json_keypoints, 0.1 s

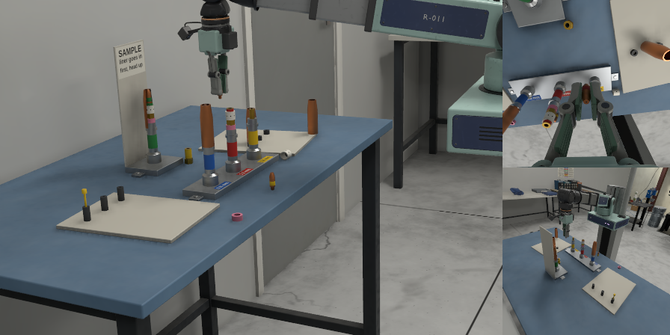R 677 179 1021, 0 -1 -100, -14 -99 1, 10. Camera -205 1782 1388, 43 -85 -29, -90 -44 -5
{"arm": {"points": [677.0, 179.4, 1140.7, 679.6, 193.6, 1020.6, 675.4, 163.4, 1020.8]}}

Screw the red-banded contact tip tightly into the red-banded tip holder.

{"arm": {"points": [634.5, 232.3, 1160.1, 633.4, 242.0, 1040.1, 635.6, 222.1, 1040.1]}}
